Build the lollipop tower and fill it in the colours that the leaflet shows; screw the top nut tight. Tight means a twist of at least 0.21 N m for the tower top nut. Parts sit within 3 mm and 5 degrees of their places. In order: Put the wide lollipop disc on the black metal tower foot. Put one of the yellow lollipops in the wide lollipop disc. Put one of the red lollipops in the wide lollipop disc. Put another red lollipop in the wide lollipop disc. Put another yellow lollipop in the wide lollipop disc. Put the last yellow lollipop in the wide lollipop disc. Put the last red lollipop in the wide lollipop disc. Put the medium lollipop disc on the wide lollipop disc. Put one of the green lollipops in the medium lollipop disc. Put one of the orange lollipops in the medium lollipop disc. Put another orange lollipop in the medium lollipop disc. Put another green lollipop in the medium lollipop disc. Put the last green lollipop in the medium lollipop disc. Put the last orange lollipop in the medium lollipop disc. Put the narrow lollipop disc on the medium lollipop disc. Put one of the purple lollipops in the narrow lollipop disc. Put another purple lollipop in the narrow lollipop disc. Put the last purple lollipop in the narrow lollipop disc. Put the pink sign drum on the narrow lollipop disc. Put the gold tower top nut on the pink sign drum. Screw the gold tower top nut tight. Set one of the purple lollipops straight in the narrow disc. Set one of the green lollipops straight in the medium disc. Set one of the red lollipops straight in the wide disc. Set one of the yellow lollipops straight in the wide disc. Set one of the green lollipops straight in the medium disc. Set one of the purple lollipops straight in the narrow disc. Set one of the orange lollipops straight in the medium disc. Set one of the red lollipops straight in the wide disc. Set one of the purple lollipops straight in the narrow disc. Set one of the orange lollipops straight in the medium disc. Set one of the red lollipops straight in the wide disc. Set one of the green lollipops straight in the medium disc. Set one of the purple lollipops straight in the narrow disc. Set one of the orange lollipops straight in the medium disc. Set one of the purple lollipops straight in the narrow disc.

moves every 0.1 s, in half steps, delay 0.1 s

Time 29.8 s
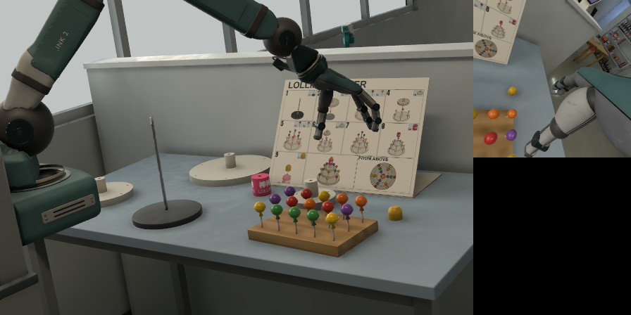C515 R544589612500600499598500520096t515488623i521606624m504606625e442491589

hold
B505500500
B517500500
B529500500
B532500500
B524500500
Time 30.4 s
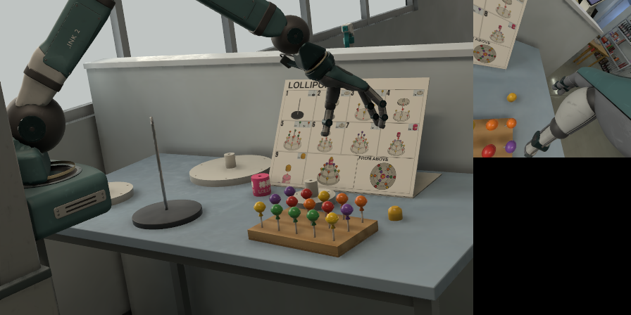C515 R550589619500600499598500520096t515488623i521606624m504606625e446491593

hold
hold
hold
hold
hold
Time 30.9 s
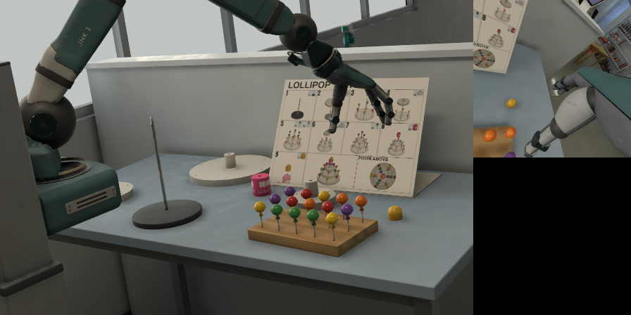C515 R552588621500600499598500520096t515488623i521606624m504606625e450491598

hold
hold
hold
R491504513503500500500t500503501i500497501m500496500
R478506529504500498500t500512501i500488501m500488500
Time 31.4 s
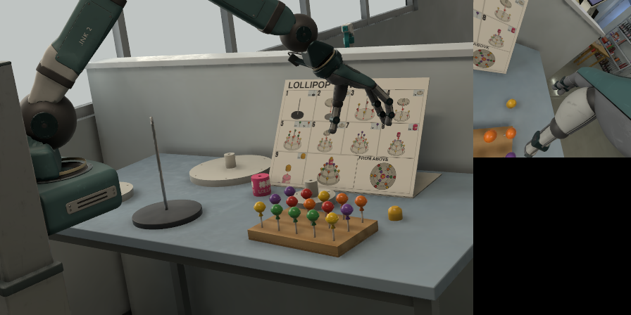C515 R552589622500600499598500520096t515488623i521606624m504606625e450491598

R461510548507498498500m500488500
R447516568510498498500t500513500i500488500m500488500
R437520583513498498500t500511500i500490500m500488500
R429522595515496497500t500512500i500488500m500488500
R427522598516496500500t500513500i500489500m500488500
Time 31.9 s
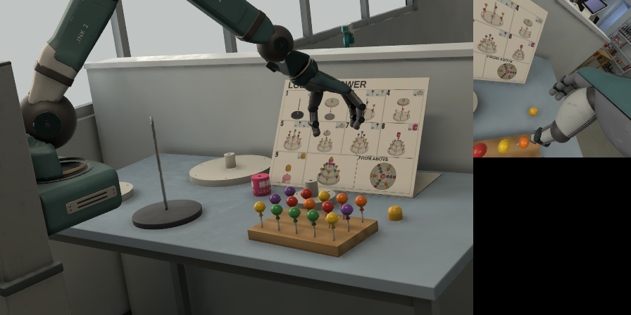C515 R540593639502600508597496522068t515505624i521588626m504588625e446488602

R425522599516494500500t500503500i500500499m500499500
R427524601516494500500t500510499i500496499m500498499
R427524603517494502500t500503500i500496500m500496500
R428524605517494502500m500495500
R431524604519492503500t500501500i500498500m500500501
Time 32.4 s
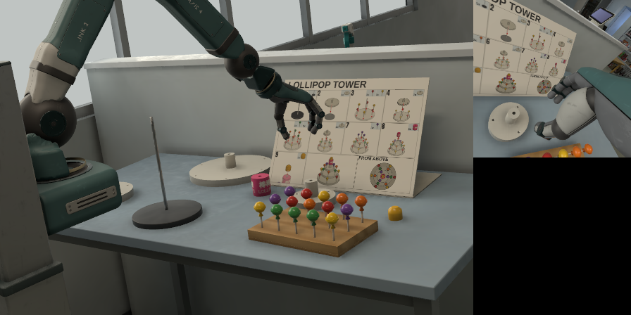C515 R521599665502597523596492526047t515517624i521579625m504580625e441488610

R433524606517492504500t501510499i500494500m500498500
R437524607517492504500t500499500i500499500m500499500
R440524609517492504500t500498500i500501500
R442524611518494507500i500503500
R446522612518494507500
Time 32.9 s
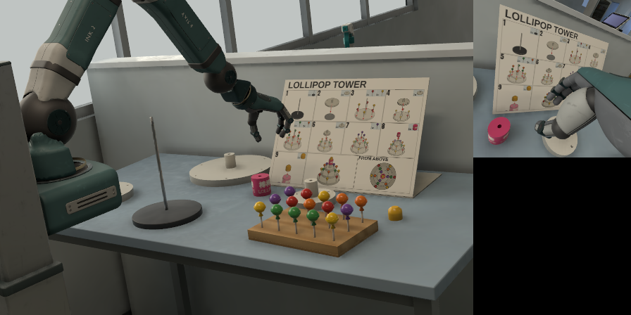C515 R505605694496592538594491532044t515518624i521576625m504578625e439492622

R448524613518494507500
R452524614516496509500
R455524614518496510500
R456524615518496510500
R459524615518498510500
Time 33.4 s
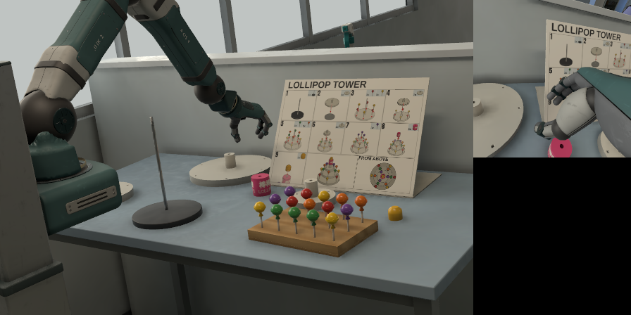C515 R492611725487585551594493535046t515517624i521577625m504578625e439502638

R462524615516498512500
R462524615516498512500
R463522611515498510500
R465522602515500510500
R472522582513500509500
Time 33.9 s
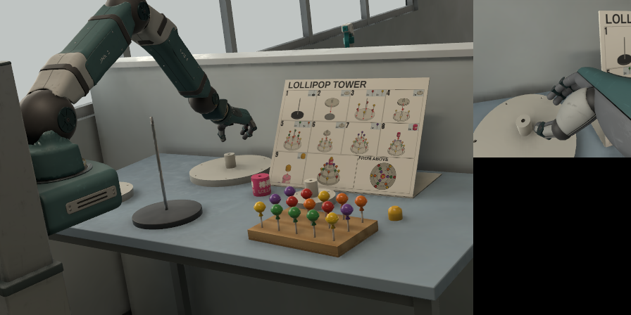C515 R481617756478575562593498536046t515517624i521577625m504578625e437518653

R482524558509500505500
R493526533505500504500
R500528513
R500520503
hold
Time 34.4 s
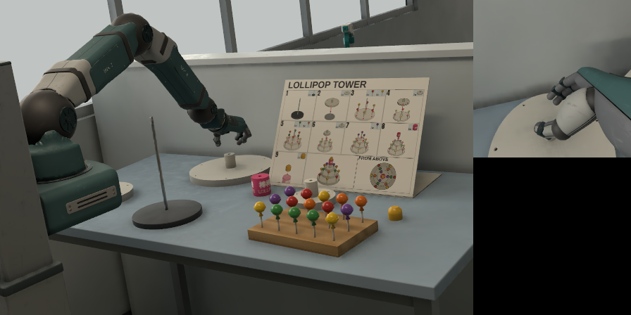C515 R478624767475571566593500536046t515517624i521577625m504578625e436531660

hold
hold
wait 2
R498512499
R498526499
R497542500
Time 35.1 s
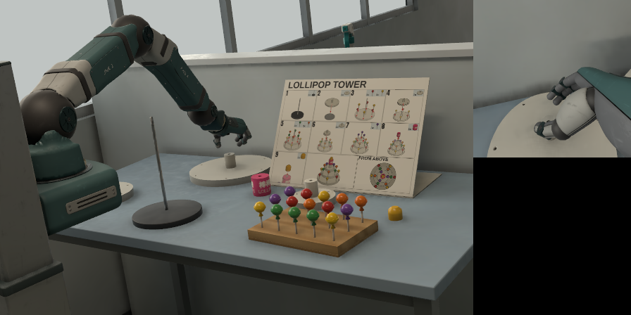C515 R478625767475571566593500536046t515517624i521577625m504578625e436532660

R496550499
R498542499
R501530498
R501516498
R500504500
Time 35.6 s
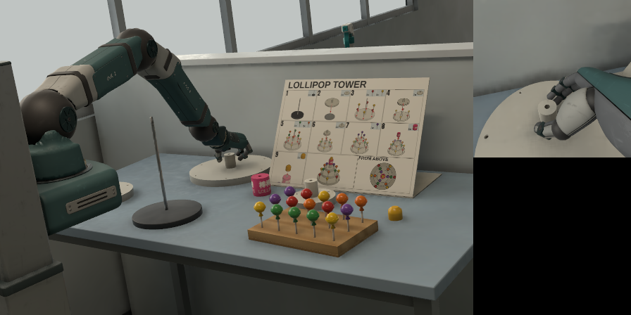C515 R477636767475571566593500536046t515517624i521577625m504578625e437540663

hold
hold
Rt500505500i500495500m500495500
hold
Rt500505500m500495500
Rt500504500i500496500m500495500
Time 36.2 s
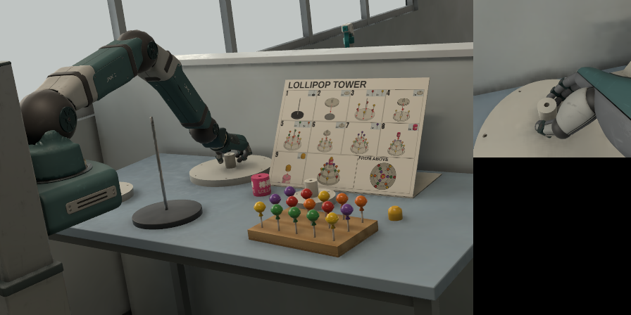C515 R477637767475571566593500536038t515520624i521573625m504573625e437541663

Rt500503500i500496500m500495500
Rt500503500i500496500m500495500
Rt500504500i500496500m500495500
Ri500496500m500499500
Rt500504500i500496500m500500499
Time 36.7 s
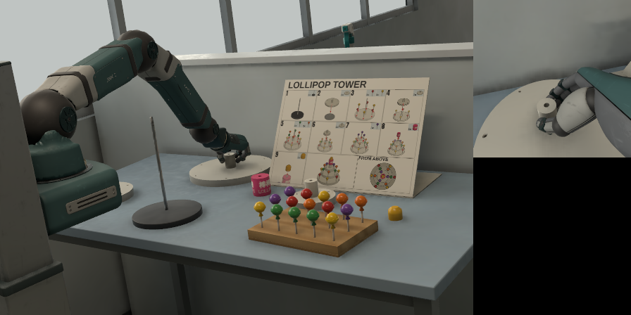C515 R477637767475571566593500536028t515525624i521568625m504568626e437541663

Rt499500500i501500500m500498499
Rt500508498i500495498m500495498
Rt501517495i499489497m500492498
Rt502523493i499485496m500491498
Ri499486496
Ri499485495m501491497
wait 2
R500482500t503522493i500486496
R498462499
R491430492503500500500
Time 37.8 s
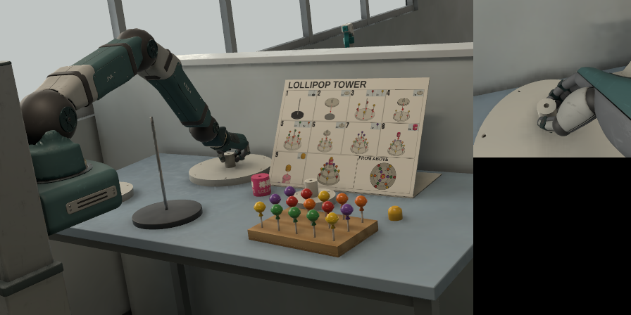C515 R477635767475571566593500536024t515527624i521565625m504566625e437540662

R479412479
R462408465500496500500
R448418453
R441424446500494500500
R438424444500494500500
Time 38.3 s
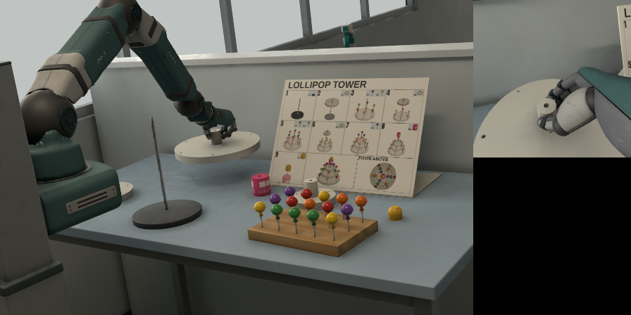C515 R468614758473570566593500538024t515527624i522565625m505566625e432519656

R435424444500494500500
R436426445500494500500
R439430448499494502500
R444436452499494502500
R455450464500494500500
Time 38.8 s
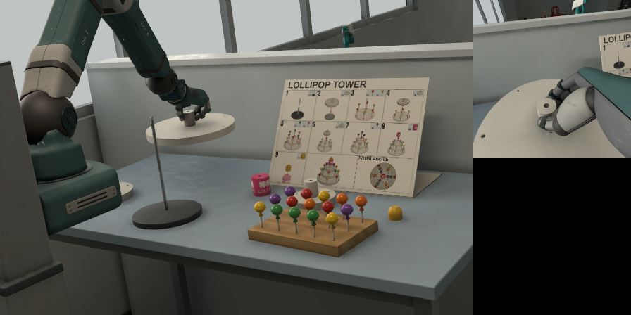C515 R453595743470570565591500542024t515527624i522565625m505566625e422497642

R470466477
R484482488
hold
hold
Rt504523493m500492498
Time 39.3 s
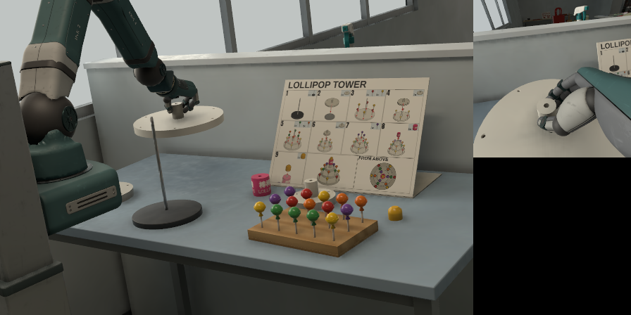C515 R447589739469570564590500544024t515527624i522565625m505566625e418490634

hold
hold
B499500496
B494500485
B488500470
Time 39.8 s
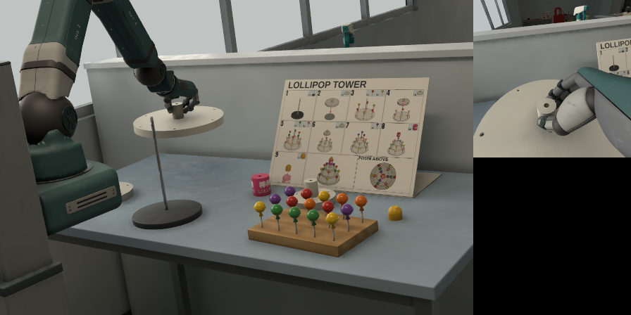C515 R448589739469570564590500543023t515527624i522566625m504566626e418490634

R501496496500500500500 B482501454
B477501442
R503498497 B474502434
B473502430
R501498498 B472502430
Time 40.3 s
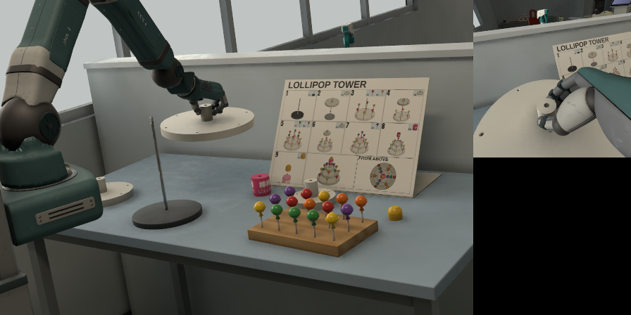C515 R471589716483571569597500524023t516527624i522566625m504566626e420490622

B474502435
B477501443
B481501453
R500498500 B487501467
R499498502 B493500482
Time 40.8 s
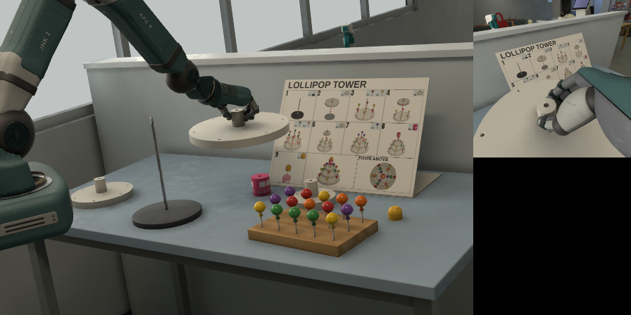C515 R489589687498570571600500503023t516527624i522566625m504566626e420490605

hold
R499500502
hold
hold
R498494499
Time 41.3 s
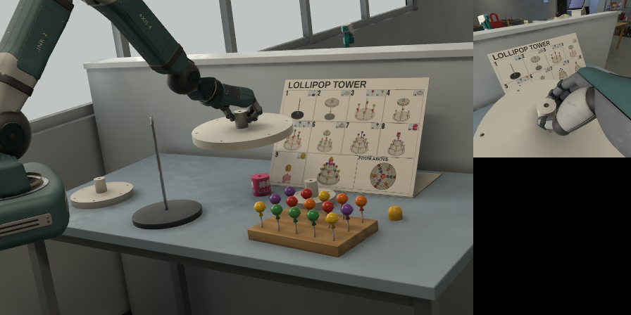C515 R490590685499570571600500502023t516527624i522566625m504566626e419490603

R498482499
R493464499
R477444499500498500500
R457432500500494500500
R438432502500490500500
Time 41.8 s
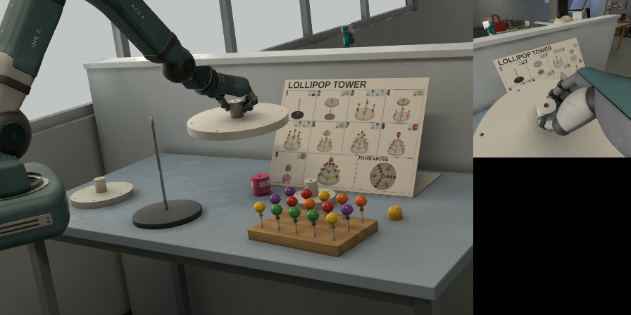C515 R487581685498570571600500503023t516527624i522566625m504566626e415487600

R421440503500488500500
R412448504500486500500
R407452504500486500500
R404462504500484500500
R398472505499482502500
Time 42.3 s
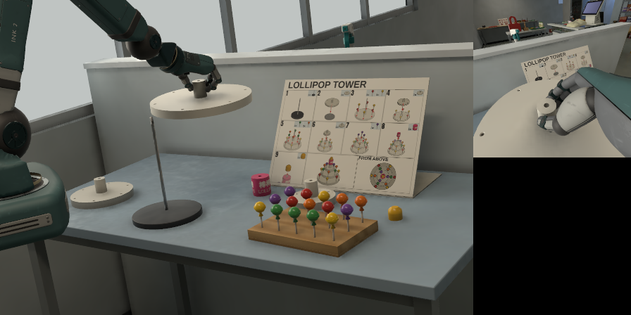C515 R466567686490570570599499514023t516527624i522566625m504566626e400478589

R397482506499482502500
R397492506502482501500
R410500507502484501500
R429506505500486500500
R454514505500490500500
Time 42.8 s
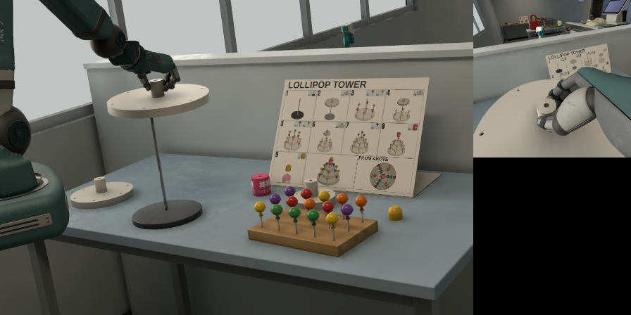C515 R441564687480570568596500529023t516527624i522566625m504566626e391475581

R473520503
R489514501
hold
hold
hold
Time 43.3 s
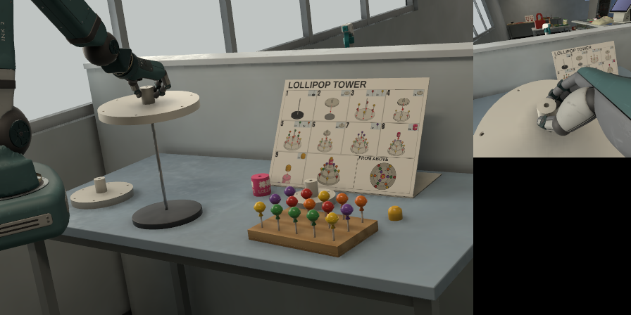C515 R436568687477570567595500532023t516527624i522566625m504566626e390475581

R499504502496498499500
R499508502494496498500
R500508500494494495500
R500506500494494495500
R500506500
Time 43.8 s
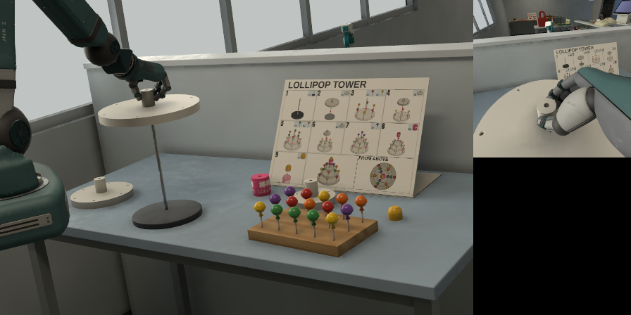C515 R436570687477574563594499535023t516527624i522566625m504566626e391476582

R500506500
R501508498
R500508497
R498508499
R500506500t504522493i498485495
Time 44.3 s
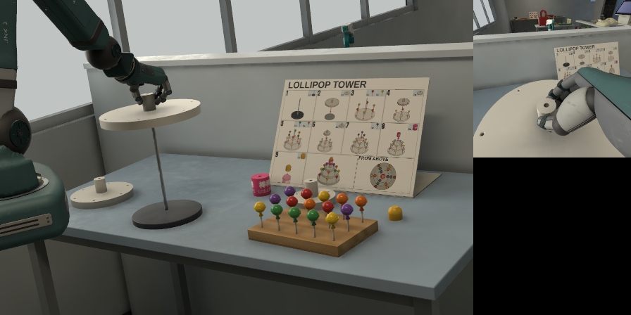C515 R436572687477575563593499536023t516527624i522566625m504566626e392476584

R501504498
hold
hold
R498498499
hold
hold
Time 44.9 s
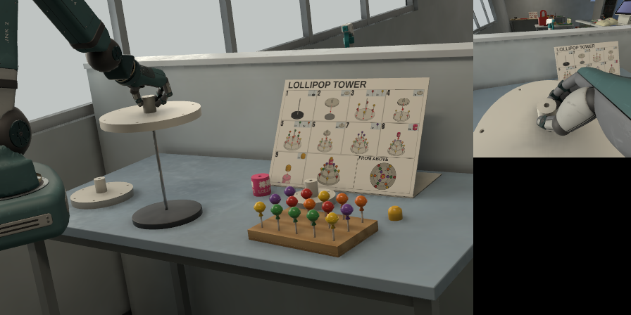C515 R436573687477575563593499536023t516527624i520566625m504565626e392476585

hold
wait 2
R498510499
R498524499498498499500
R498542499t502522493i500485495
R498556499
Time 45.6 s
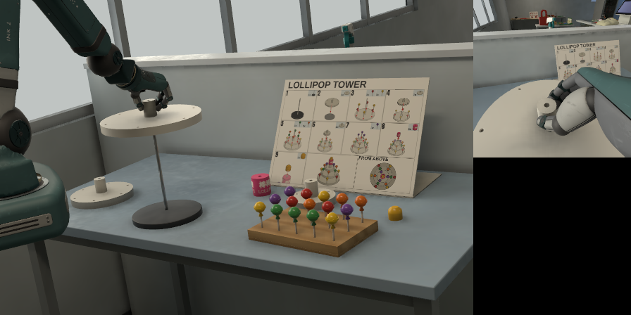C515 R436576687478575562593498536023t518527624i520566625m504565625e393477587

R497584497499500502500
R499584502
R498580499i500486495m500492496
R498582499
R498584499
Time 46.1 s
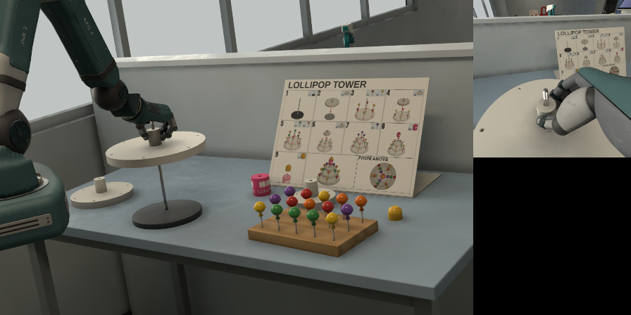C515 R436597687477575562593498536023t517528624i520566625m504565625e401483601

R498582499
R500582497
R500580497
R498576499t502521493i500485495
R498570499
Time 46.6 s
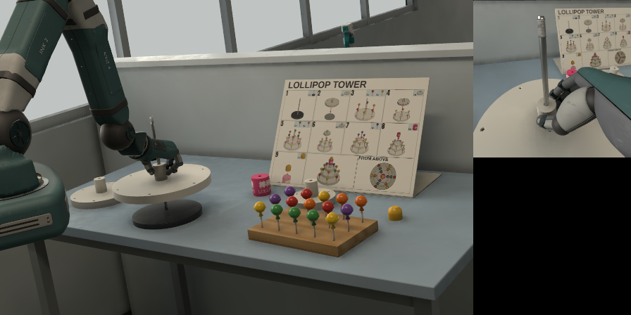C515 R436619687477575562593498536023t517528624i521567625m503566625e410496619

R498554499
R500538497
R501526498
R500518500t503521493i499484495
R498508499
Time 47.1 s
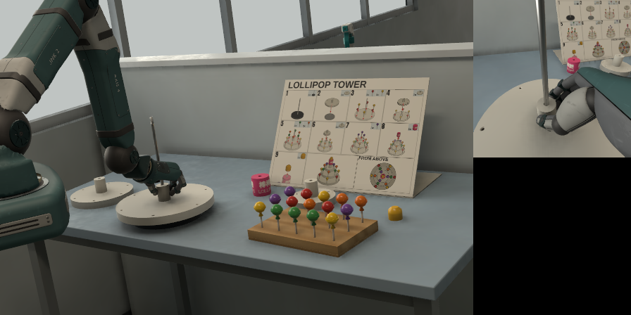C515 R436631687477575562593498536023t518528624i521567625m503566625e415507628

hold
hold
R500500500t501511497i500492498m501496499
Rt499500500i501500500m500500501
Rt500498500i500502500m500502500
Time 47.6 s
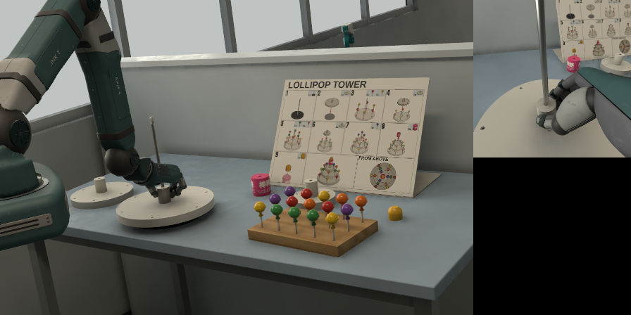C515 R436632687477575562593498536024t518528624i521567625m504566625e415509629

Rt500496500i500504500m500504500
hold
R498500499
Rt499498500m500502500
Rt498498500
R500490500
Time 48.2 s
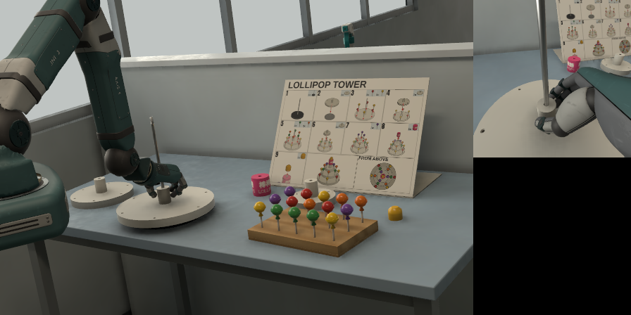C515 R436632687477575562593498536032t518524624i521571625m504570625e415509629

R500472500t498499500
R502454494
R506444481500502500500
R511444472500504500500
R513450466500506500500
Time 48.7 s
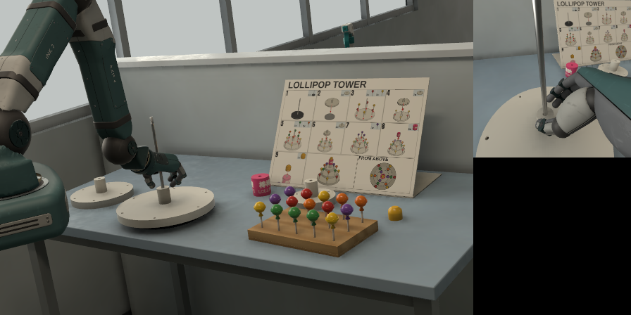C515 R436624685478575562593498536034t516522624i521571625m504571625e413501623

R516460469498506499500
R521468479496504499500
R535480480490504497500
R558492476485504493500
R582498465479504490500
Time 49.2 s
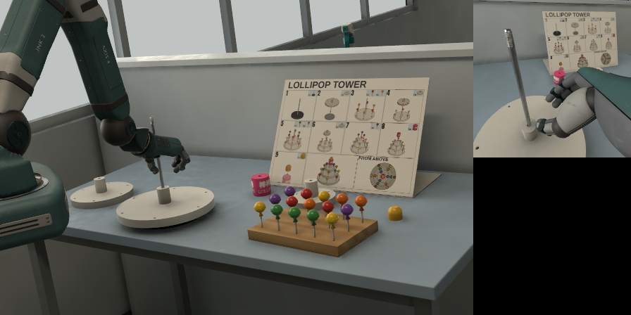C515 R442614678482577561595498531034t515522624i521571625m504571625e411492612

R603500454474504491500
R614500447471504491500
R621500445470504492500
R622502444470502495500
R622502444470500495500
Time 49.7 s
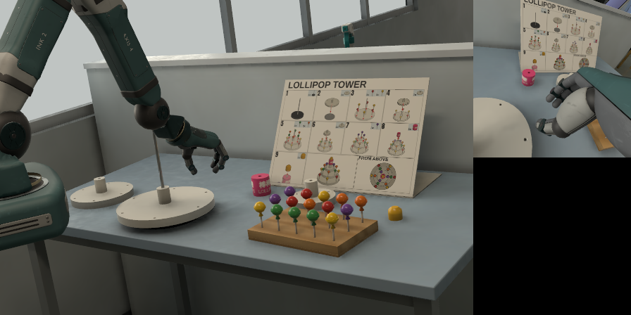C515 R468614666490590541596497529034t515522624i521571625m504571625e419491604

R622502444471498496500
R623502442472496499500
R622502444473494501500
R622504444473492503500
R619504444475490505500
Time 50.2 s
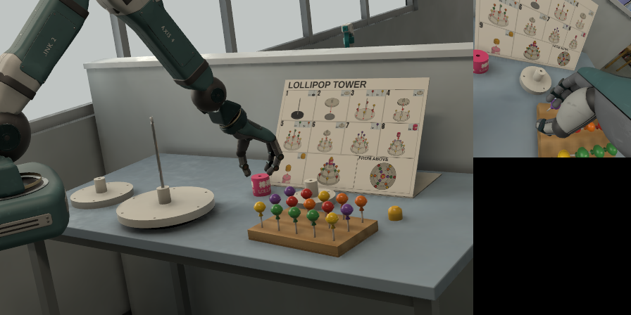C515 R500615651490598516595505531034t515522624i521571625m504571625e431496599

R615502446478490505500
R601504453482490503500
R578508461486492504500
R551516475490494502500
R527524487
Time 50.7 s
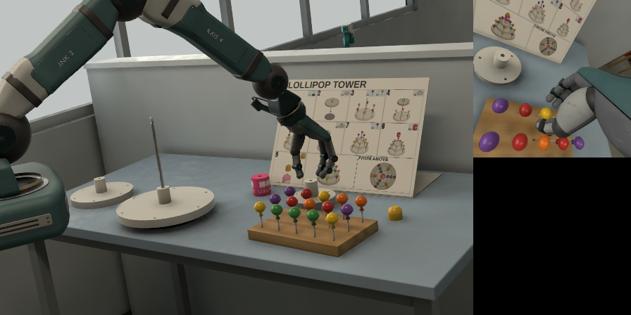C515 R527617638484599495591516537034t515522624i521571625m504571625e446508596

R511524494
R503512497
R500502497500500500500
hold
hold
